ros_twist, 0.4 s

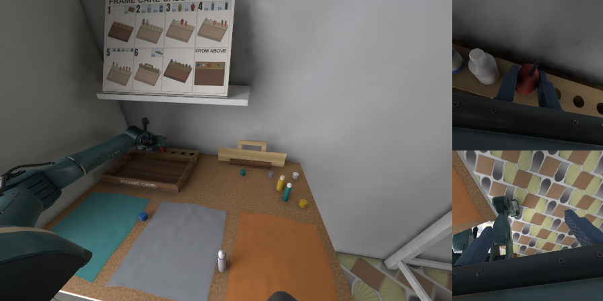R 255 -352 180, 0 1 -100, 0 -100 -1, 110. L 643 544 76, 74 20 -64, 26 -97 -1, 29. Base. Head 18 33. Camera 114 28 472, 80 26 -55, 31 -95 0

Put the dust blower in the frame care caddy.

right_twist: {linear: {x: 0.000, y: 0.000, z: 0.000}, angular: {x: 0.00, y: 0.00, z: 0.00}}
right_gripper: {position: 0.110}
left_twist: {linear: {x: 0.001, y: 0.000, z: -0.023}, angular: {x: 0.00, y: 0.00, z: 0.00}}
left_gripper: {position: 0.024}
cmd_vel: {linear: {x: 0.000, y: 0.000}, angular: {z: 0.000}}
head: {pan: 0.00, tilt: 0.00}
